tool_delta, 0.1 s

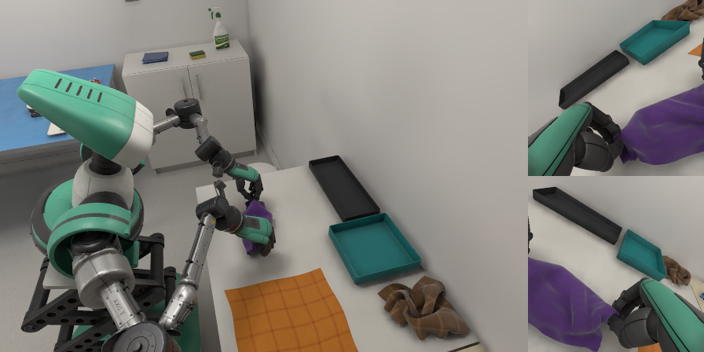R -53 744 624, -2 99 12, 99 0 14, 0, tips 17 47 120, 20 60 126, 4 53 123, -13 51 122, -27 53 110. L -83 741 807, 3 99 -12, -98 1 -18, 0, tips 17 -47 121, 21 -60 127, 4 -54 125, -13 -50 122, -28 -53 109. Base. Camera 802, -3 63 78, 100 5 0

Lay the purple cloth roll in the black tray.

R501502493500500500501t502516492i499482493m500496498r500501500l500501500 L501500494t502483492i499520492m500505498r500500500l500500500
